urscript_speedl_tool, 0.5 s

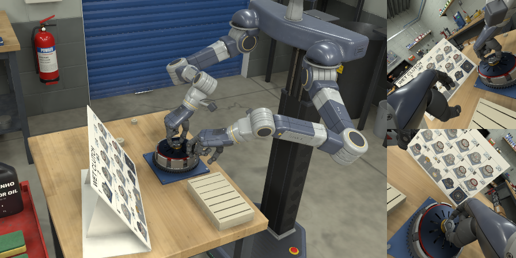R -15 851 1279, 0 100 0, -87 0 -50, 13, tips 10 27 124, 16 66 125, 6 45 63, -10 43 56, -22 42 51. L 68 779 1094, -30 95 6, 94 31 -18, 45, tips 15 -17 124, 24 -77 126, 6 -77 125, -10 -40 66, -22 -39 59. Base. Camera 950, 3 53 85, 100 -5 0

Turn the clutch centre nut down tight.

speedl(in_tool([0.000, 0.001, 0.000, 0.00, 0.00, 0.21]), a=5) # right
rq_move(255) # right
set_thumb([-0.005, -0.014, 0.006]) # right
set_index([-0.004, 0.016, 0.007]) # right
set_middle([0.000, 0.000, 0.000]) # right
set_ring([0.000, 0.000, 0.000]) # right
set_little([0.000, 0.000, 0.000]) # right
speedl(in_tool([0.000, 0.000, 0.000, 0.00, 0.00, 0.00]), a=5) # left
rq_move(134) # left
set_thumb([0.000, 0.000, 0.000]) # left
set_index([0.000, 0.000, 0.000]) # left
set_middle([0.000, 0.000, 0.000]) # left
set_ring([0.000, 0.000, 0.000]) # left
set_little([0.000, 0.000, 0.000]) # left
set_base([0.000, 0.000, 0.000])
